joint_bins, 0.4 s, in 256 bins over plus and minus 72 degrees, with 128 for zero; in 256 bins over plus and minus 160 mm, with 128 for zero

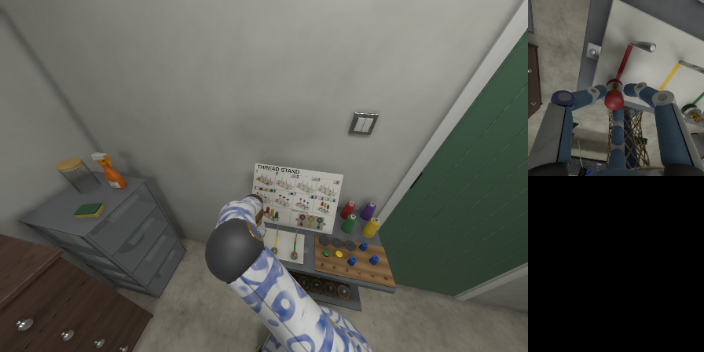R joints -78 51 -46 101 47 49 105, 396 334 58, 0 -1 -100, -9 -100 1, 31, tips 0 -24 146, 21 9 147, -18 15 146. Torso joints 550. Base. Camera 21 177 784, 73 23 -65, 30 -95 0

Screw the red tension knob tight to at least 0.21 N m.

139 121 145 129 112 119 59 61 128 127 129 130 130 128 125 127 129 128 128 128 128
